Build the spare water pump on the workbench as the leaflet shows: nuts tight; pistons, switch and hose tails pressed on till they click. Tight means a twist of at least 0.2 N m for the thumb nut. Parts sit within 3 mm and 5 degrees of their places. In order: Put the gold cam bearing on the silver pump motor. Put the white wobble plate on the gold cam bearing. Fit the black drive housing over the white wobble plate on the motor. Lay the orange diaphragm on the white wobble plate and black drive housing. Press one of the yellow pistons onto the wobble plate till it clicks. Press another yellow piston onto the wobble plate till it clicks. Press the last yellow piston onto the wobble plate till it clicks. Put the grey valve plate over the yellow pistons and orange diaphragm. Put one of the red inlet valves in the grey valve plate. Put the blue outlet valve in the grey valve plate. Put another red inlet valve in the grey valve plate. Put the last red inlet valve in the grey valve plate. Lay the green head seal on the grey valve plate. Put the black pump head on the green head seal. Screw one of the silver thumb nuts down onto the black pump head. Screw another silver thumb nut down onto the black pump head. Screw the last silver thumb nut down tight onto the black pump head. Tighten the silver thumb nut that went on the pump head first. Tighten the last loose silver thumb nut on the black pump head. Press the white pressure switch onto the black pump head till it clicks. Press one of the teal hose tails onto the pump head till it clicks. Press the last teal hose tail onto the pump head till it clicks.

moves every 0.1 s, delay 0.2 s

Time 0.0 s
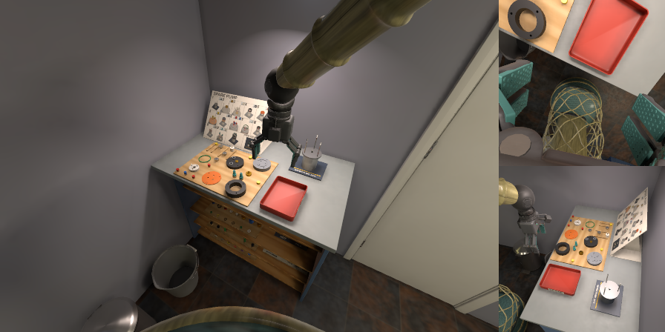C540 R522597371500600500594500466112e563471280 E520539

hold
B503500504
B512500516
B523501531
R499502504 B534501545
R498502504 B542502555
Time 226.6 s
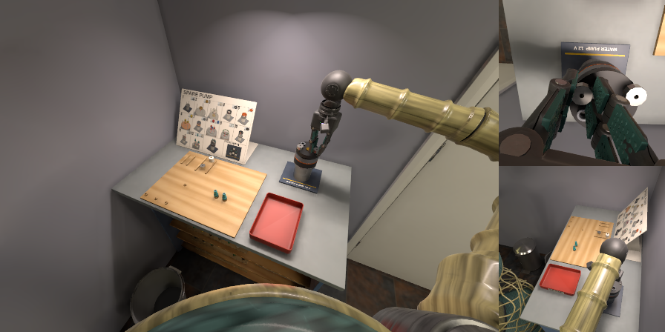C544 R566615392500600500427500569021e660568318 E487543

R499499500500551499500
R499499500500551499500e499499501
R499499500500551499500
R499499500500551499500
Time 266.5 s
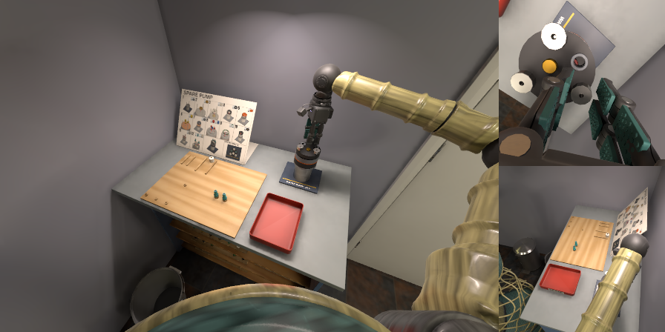C544 R564615409501600500491500600032e652570328 E487543

R499500500500449500500
R499499500500449501500e500501500
R499499499499449500500
R500500499499449500500e499502501
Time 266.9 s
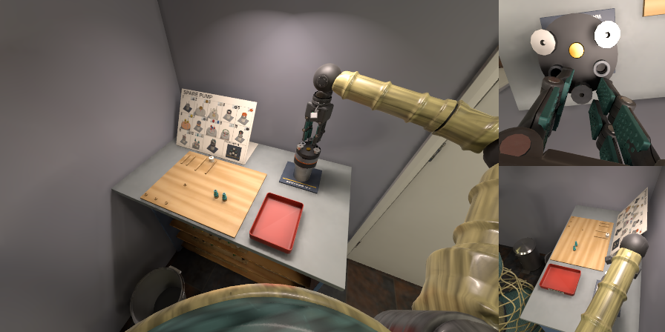C544 R564615409501600500425500566032e652569328 E487543

R499499500500449500500
R499500500500450500500e501505500
R499499499500455500500
R499500499500466500481
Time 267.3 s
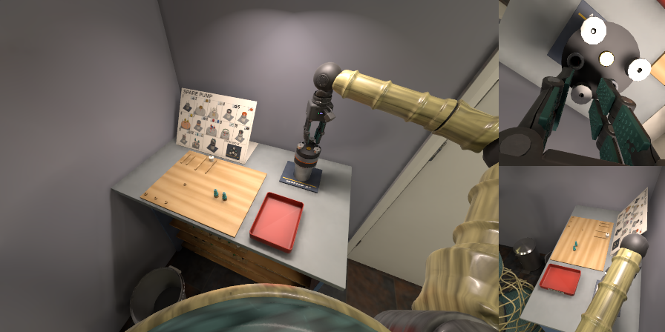C544 R564614409501600500400501495032e652569328 E487543

R500500500500479500500
R500499500500491500500
hold
hold
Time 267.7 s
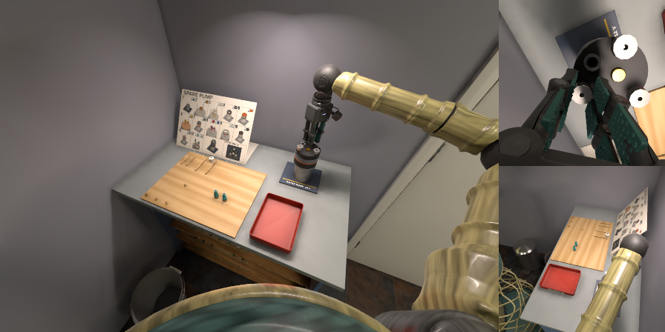C544 R565615409501600500412501453022e652571328 E487543

hold
R499499499500514500500
R499499499500529500500e500501500
R499500499500540500500
R499500499500546500500
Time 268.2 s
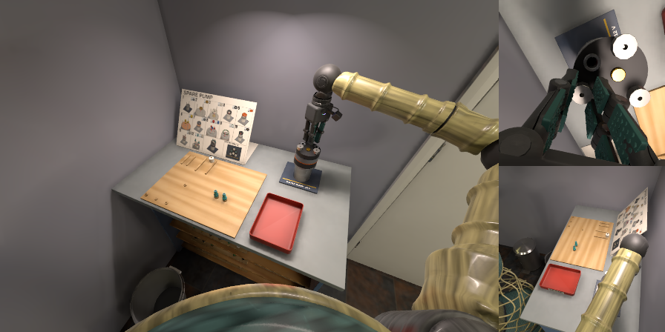C544 R564615409501600500408501460021e652571328 E487543

R499500499500550500500e500500500
R499500499500551500500
R499499499500551500500e500500500
R499500499500550499500
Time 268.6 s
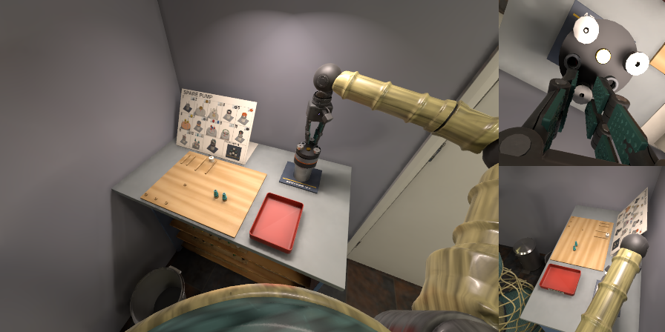C544 R565615409500600500403501525021e652570328 E487543

R499500499500550499500e500499500
R499499499500551499500
R499499499500552500500e500500500
R499499499500551500500
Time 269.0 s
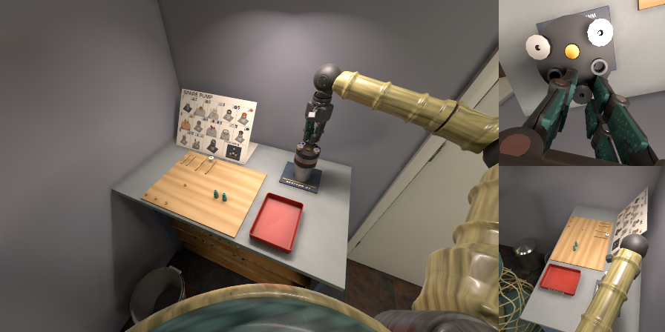C544 R565615409500600500447500585021e652570328 E487543

R499500499500551499500e500499500
R499500499500551499500
R499500499500550499500e500500500
R499500499500550500500
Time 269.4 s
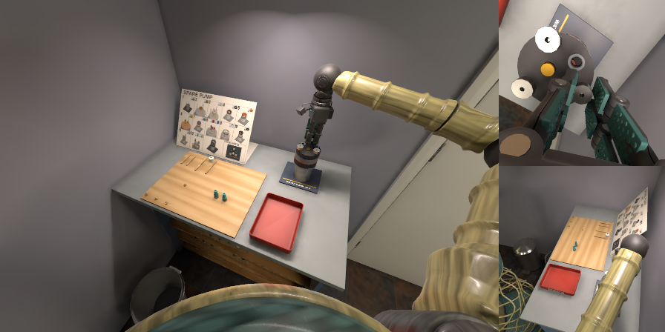C544 R564615409500600500521500598021e652569328 E487543

R499499499500551500500e500500500
R499500499500551499500
R499500499500551499500e500500500
R499500499500551499500
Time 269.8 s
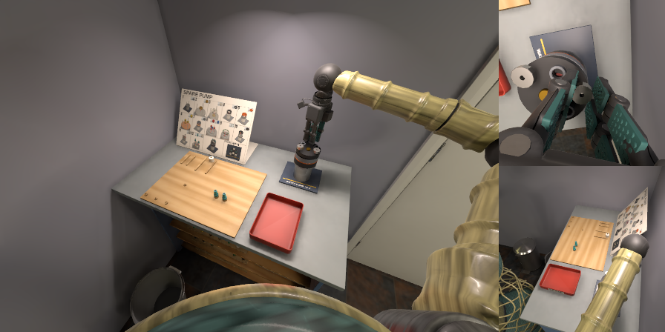C544 R564615409500600500583500556021e652569328 E487543

R499499499500551499500e500499500
R499499499500551499500
R499499499500551499500e500499500
R499499499500551499500
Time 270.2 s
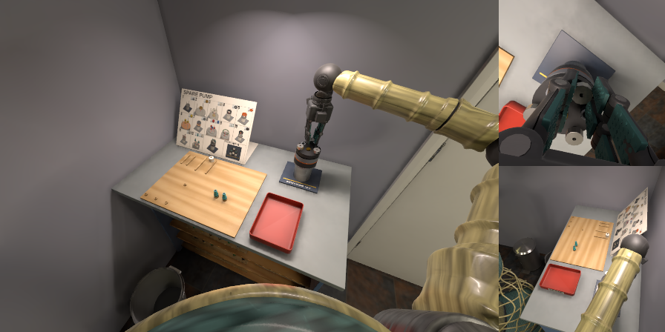C544 R564615409500600500599500484021e652568328 E487543

R499499499500551499500e500499500
R499499499500552499500
R499499499500551500500e500500500
R499499499500551500500
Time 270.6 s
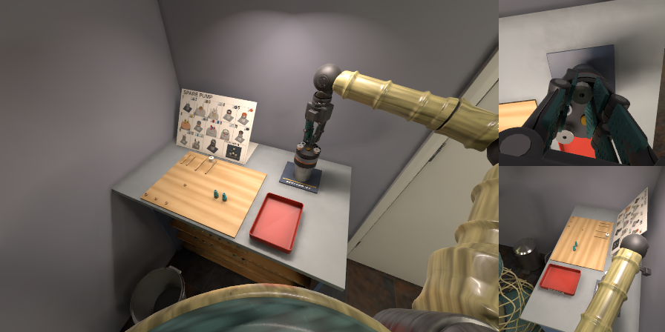C544 R564615409500600500560500420021e652567328 E487543

R499499499500544500500
R499499499500534500510e500500500
R499499499500522499500
hold
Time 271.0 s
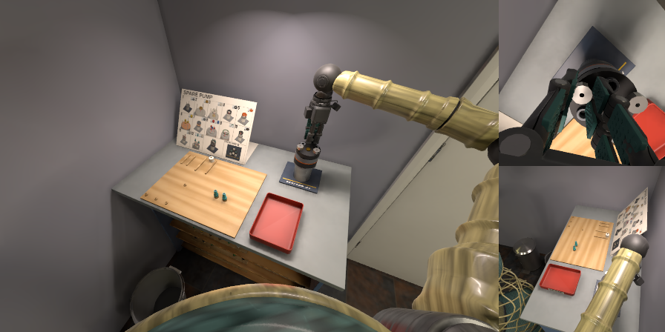C544 R564615409500600500492500400021e652567328 E487543

R499499500500502500500
hold
hold
R500500500500497500500
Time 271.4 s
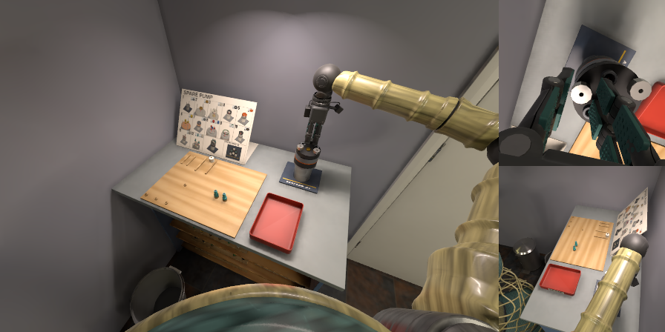C544 R564615409501600500472500404031e652567328 E487543

R499500500500486500500
R499500499500473500500
R499499499500461500500e501502499
R500499500500453500500
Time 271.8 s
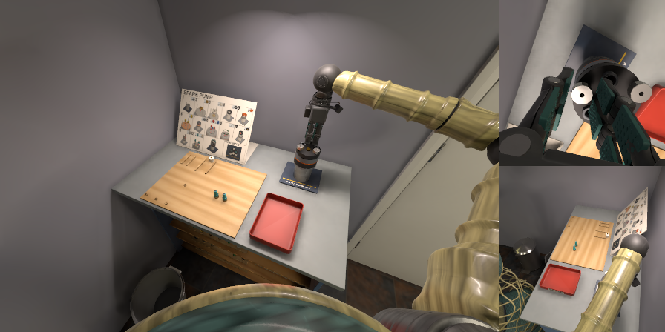C544 R564615409501600499481500402031e652567328 E487543

R500500500500450500500e501505500
R499499500500449500500
R499500499500449500500
R499499499500449500500e500502500
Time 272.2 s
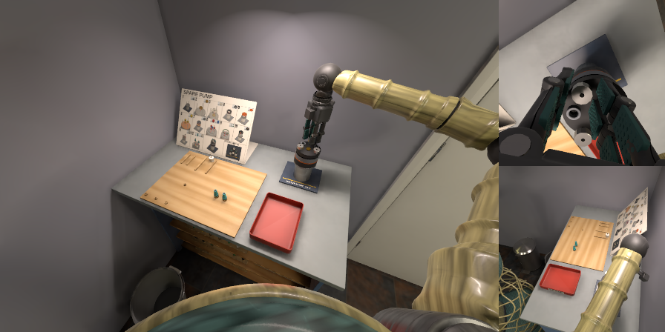C544 R564615409501600500545500411031e652568328 E487543

R499499499500450500500
R499500500499450500500
R499499500499449500500e500503501
R499500500500449500500
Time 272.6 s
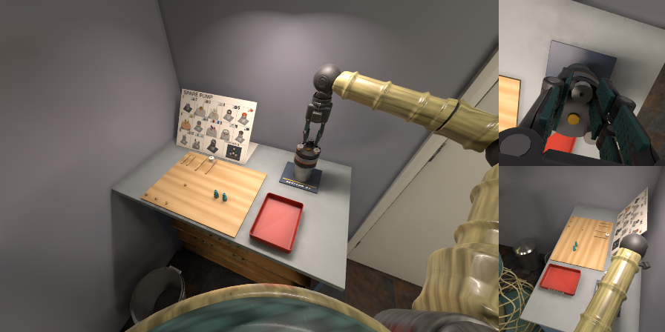C544 R564615409501600500594499466031e652568328 E487543

R500500500500449500500
R500499499500449500500e500503500
R499500499500449500500
R499500500500450500500
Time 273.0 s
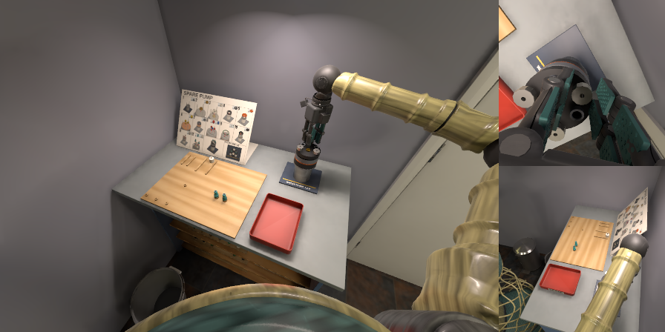C544 R564616409501600500591499541031e652569328 E487543

R499499500500449500500e500500500
R499499499499449500500
R499500499499450500500e500502500
R499499500500449501500
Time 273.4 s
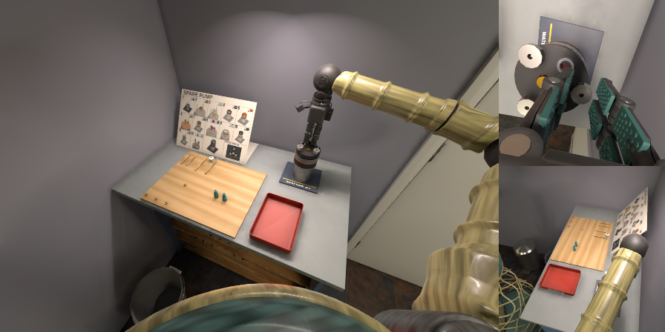C544 R564615409501600500537499593031e652569328 E487543

R500500500500449500500e501505500
R500499500500449500500
R499500499500449500500
R499500499500450500500e500503500
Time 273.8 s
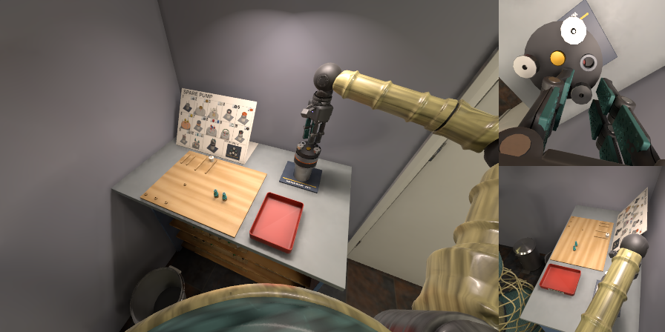C544 R564615409501600500463500593031e652570328 E487543

R499499499500449500500
R499500500499449500500
R499499500499450500500e500500500
R499499499500449500500
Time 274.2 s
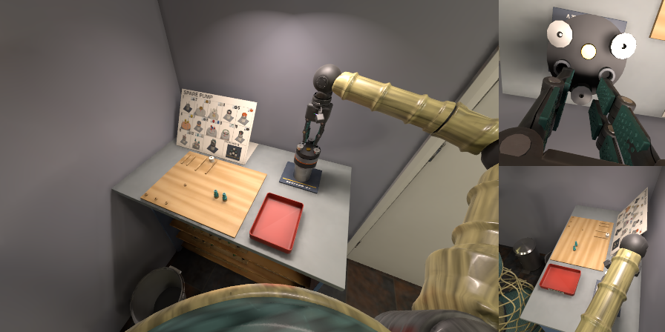C544 R564615409501600500409501541031e652571328 E487543

R500499499500456500500e501502499
R500499500500466500481
R500500500500479500500
R499499500500491500500
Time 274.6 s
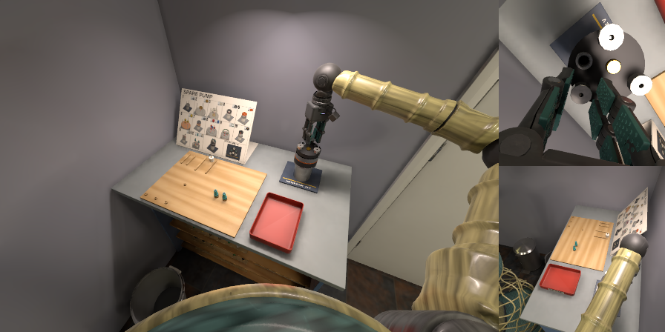C544 R564614409501600500404501471031e652570328 E487543

hold
hold
hold
hold
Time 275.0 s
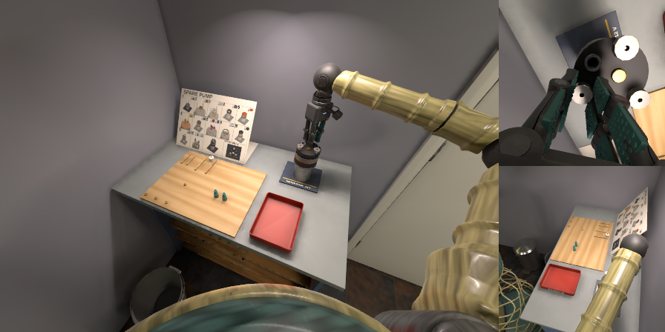C544 R564614409501600500412501453022e652570328 E487543

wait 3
R499498499500514500500
R499498499500529500500e501503500
R499498499500540500500
R499498499500547500500
R499499499500550500500e499498500
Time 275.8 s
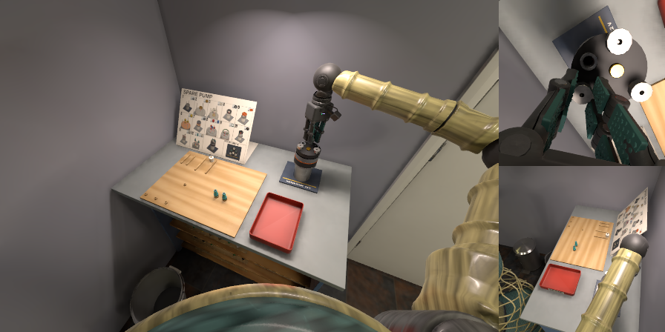C544 R564615409501600500404501472022e652571328 E487543

R499498499500551500500
R499498499501551500500e500501500
R499498499501551499500
R499499499500550499500
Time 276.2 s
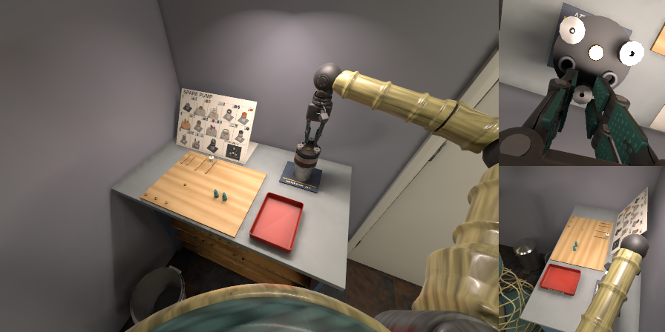C544 R565614409500600500410501543022e652569328 E487543

R499499499500551500500e500500500
R499498499500551500500
R499499499500551500500
R499499499500551500500e500500500
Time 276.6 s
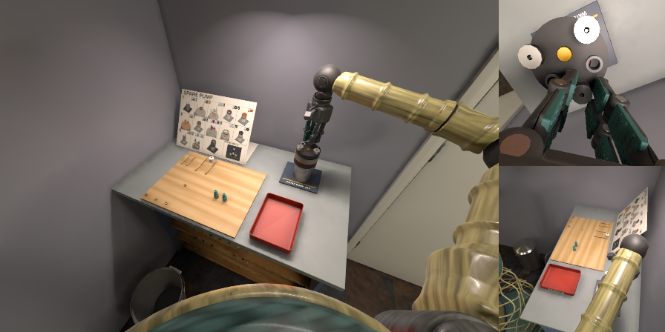C544 R565615409501600500465500594022e652570328 E487543

R499499499500551499500
R499499499500551499500
R499499500500551499500e500500500
R499499500501551499500
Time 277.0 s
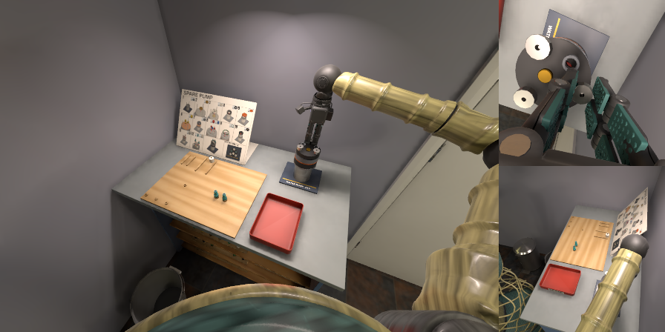C544 R565616409500600500539500592022e652570328 E487543

R499499500501551499500
R499499500500551499500e500499500
R499499500500551499500
R499499500500551499500e500499500
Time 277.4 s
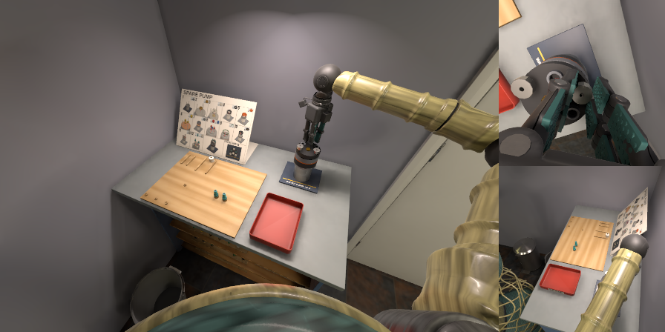C544 R564615409500600500592500539022e652568328 E487543

R499499500501550499500
R499499499500551499500e500500500
R499499500500551500500
R499499500500551500500
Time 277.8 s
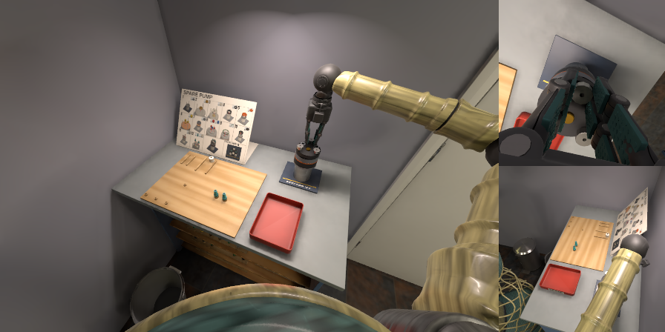C544 R564615409500600500594500465022e652568328 E487543

R499499499500551500500e500499500
R499499499500551499500
R499499499500551499500e500499500
R499499499500544500500
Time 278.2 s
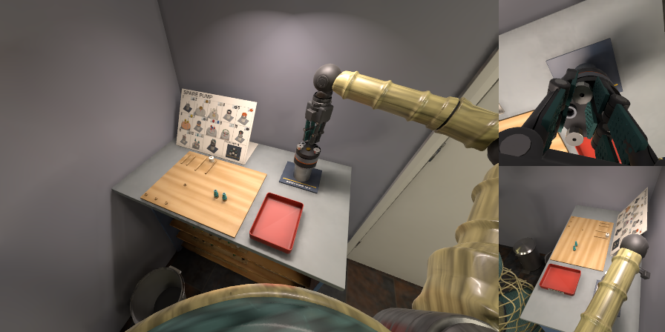C544 R564615409500600500543500410022e652567328 E487543

R499499499500534500510
R499499499500522500500
hold
hold
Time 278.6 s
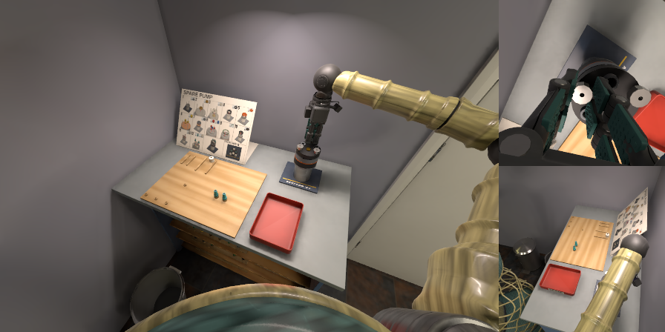C544 R564615409500600500480500402023e652566328 E487543

hold
hold
R499499500500498500500e500505501
R499499500500487500500
R500500500500473500500
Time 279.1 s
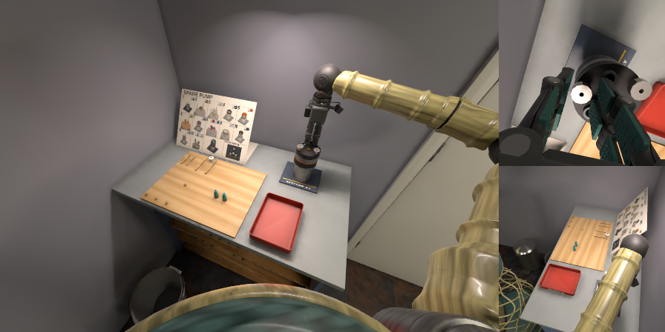C544 R564615409500600500472500404032e652566328 E487543

R500500499500461500500
R499499499500453500500e500501500
R499498500500450500500
R499499500500449500500e500502500
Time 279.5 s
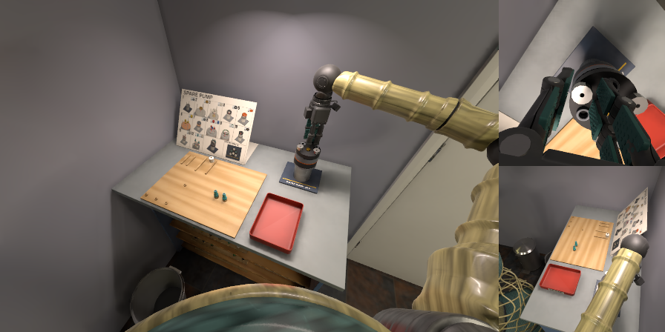C544 R564615409500600500508499400032e652567328 E487543

R499500499500449500500
R500500499500449500500e501505500
R500499500500449500500
R499500500500449500500
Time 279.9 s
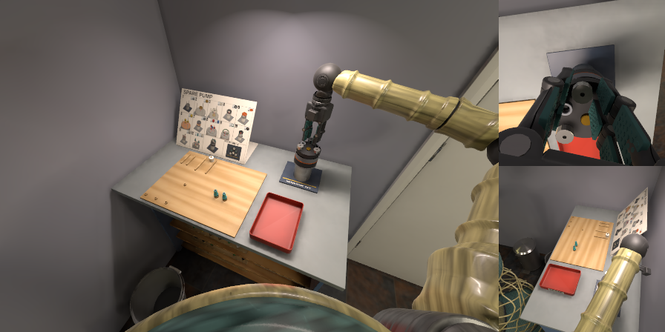C544 R564615409501600500575499434032e652567328 E487543

R499500500500449500500e500502500
R499499499500449500500
R499499499500450500500
R499499500500449500500e499501501
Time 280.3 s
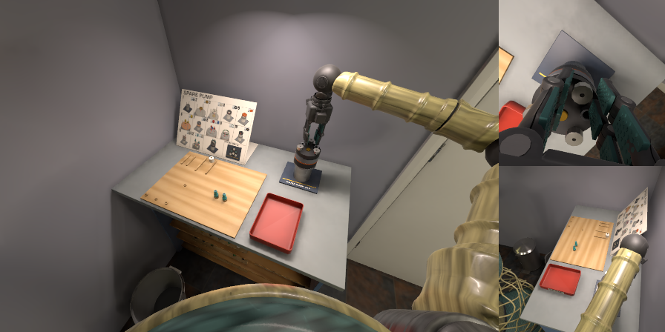C544 R564615409501600500600499504032e652568328 E487543

R499499500499449500500
R500500500499449500500e500504501
R500499500500449500500
R499500499500450500500
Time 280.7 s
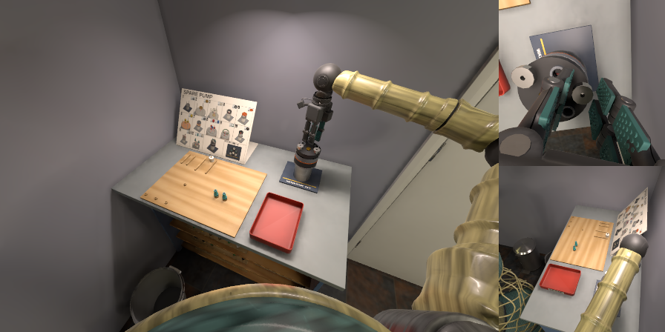C544 R564614409501600500570500572032e652568328 E487543

R499499499500449500500e500502500
R499499499500449500500
R500500500500449500500e500502500
R499499500500449501500
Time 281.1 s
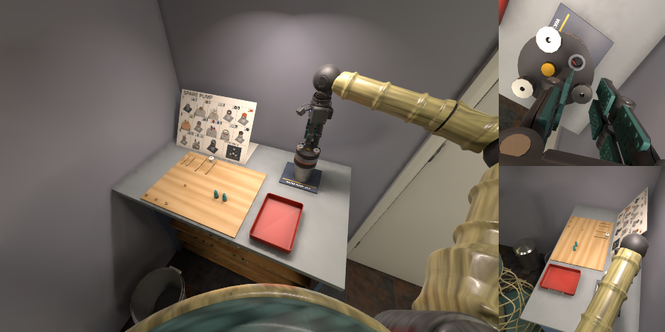C544 R564615409501600500501500600032e652569328 E487543

R499500499499449501500e500502500
R499499499500449500500
R499500500500449500500e500504501
R500499500500449500500
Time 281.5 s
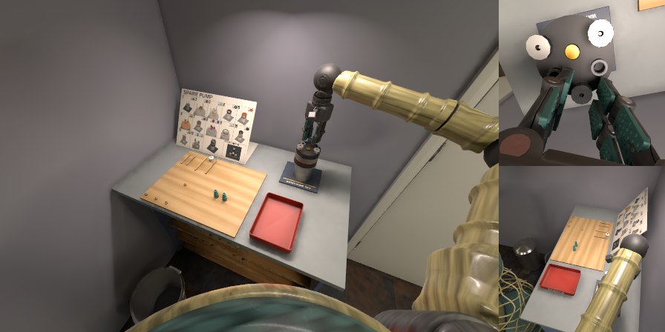C544 R564614409500600500431500573032e652569328 E487543

R500500499500449500500
R499500499500450500500e500502500
R499499499500456500500
R499500500500466500481
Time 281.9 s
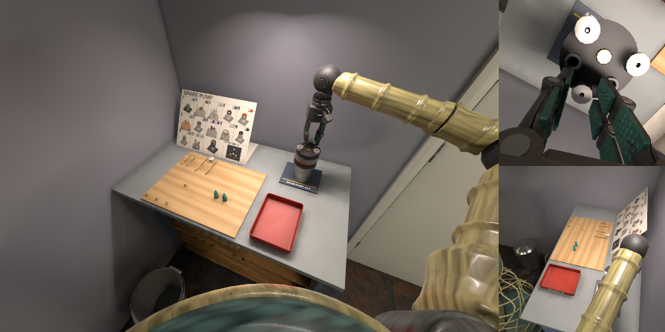C544 R565616409501600500400501505032e652571328 E487543

R499499500500479500500
R499499499500491500500
R499499499
hold
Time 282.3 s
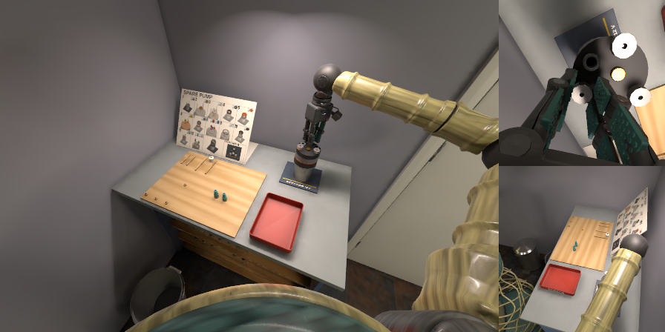C544 R564615409501600500411501455022e652570328 E487543

hold
R499499499500513500500e499502501
R499499499500527500500
R499499499500539500500e499500501
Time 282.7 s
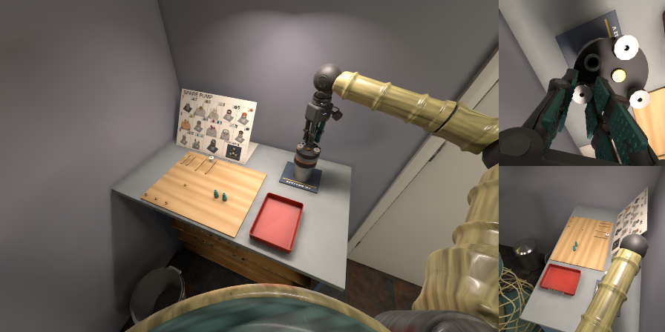C544 R564615409501600500411501455022e652570328 E487543

R499499499500546500500
R499499499500550500500e500499500
R499499499500551500500
R499499499500551500500e500500500
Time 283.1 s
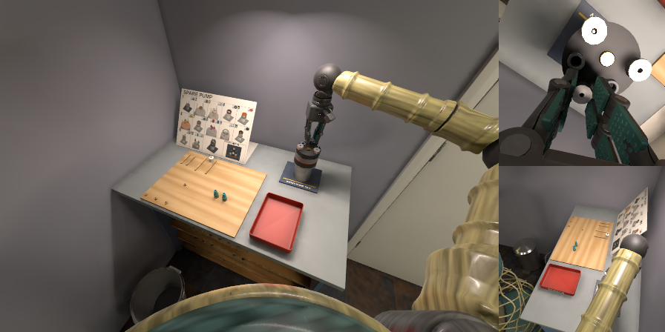C544 R564615409500600500401500514022e652570328 E487543

R499499499500550499500
R499499499500550499500e499499501
R499499499500551499500
R499499499500551500500e500500500
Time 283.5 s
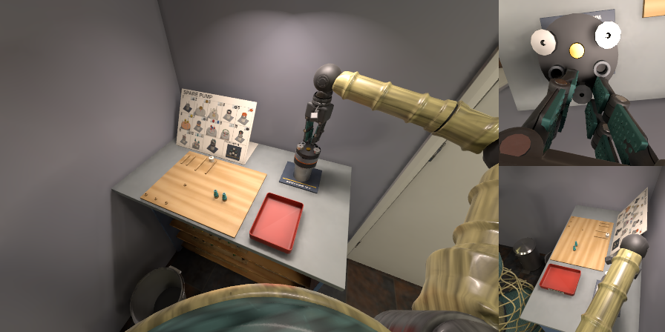C544 R564615409500600500438500578022e652570328 E487543

R499499499500550500500
R499499499500551500500e500500500
R499499499500551499500
R499499499500551499500e500499500
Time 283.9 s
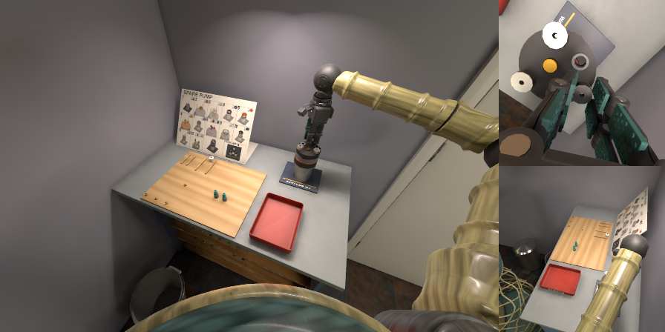C544 R564615409500600500509500600022e652569328 E487543

R499499499500550499500
R499499499500546500500e500500500
R499499499500537500500
R499499499500529500500
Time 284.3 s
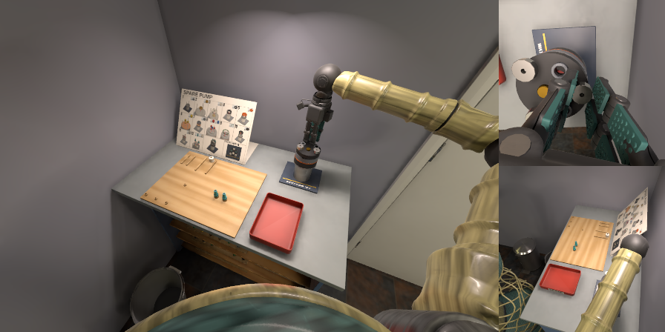C544 R564615409500600500574500567022e652569328 E487543

R499499499500525499500
R499499499500524499500e500500500
R499499499500524500500
R499499499501524500500
